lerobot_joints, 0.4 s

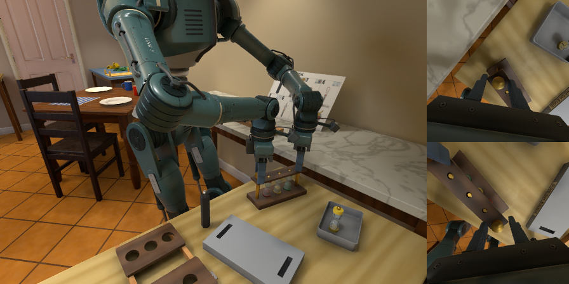R joints 50 29 -87 100 -129 80 47, 367 -88 104, 1 -1 -100, 45 -89 2, 46. L joints 52 15 -80 75 -126 80 69, 455 44 103, 1 1 -100, 15 -99 -1, 46. Torso joints 464. Base. Camera 550 -672 483, -46 79 -41, 86 51 -1
{"right_j1.pos": 49.7, "right_j2.pos": 29.1, "right_j3.pos": -87.1, "right_j4.pos": 99.8, "right_j5.pos": -128.7, "right_j6.pos": 80.3, "right_j7.pos": 46.5, "right_grip.pos": 41, "left_j1.pos": 52.3, "left_j2.pos": 14.7, "left_j3.pos": -80.1, "left_j4.pos": 74.9, "left_j5.pos": -125.7, "left_j6.pos": 80.3, "left_j7.pos": 68.8, "left_grip.pos": 41, "t1.pos": 463.7, "forward.pos": 0.0, "left.pos": 0.0, "turn_left.pos": 0.0}

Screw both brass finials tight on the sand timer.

{"right_j1.pos": 51.6, "right_j2.pos": 31.9, "right_j3.pos": -85.6, "right_j4.pos": 106.6, "right_j5.pos": -127.5, "right_j6.pos": 83.8, "right_j7.pos": 48.7, "right_grip.pos": 72, "left_j1.pos": 54.1, "left_j2.pos": 17.6, "left_j3.pos": -78.9, "left_j4.pos": 81.4, "left_j5.pos": -124.8, "left_j6.pos": 83.3, "left_j7.pos": 70.8, "left_grip.pos": 72, "t1.pos": 463.7, "forward.pos": 0.0, "left.pos": 0.0, "turn_left.pos": 0.0}
